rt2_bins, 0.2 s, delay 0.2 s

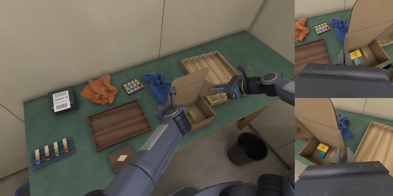R 498 -294 177, 66 35 -67, 47 -88 0, 19. L 506 -51 175, 63 -32 -70, -45 -89 0, 2. Base. Camera 205 203 778, 51 -26 -82, -43 -90 1

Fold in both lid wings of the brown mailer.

0 126 135 128 128 128 134 189 127 123 128 128 128 156 255 128 128 128
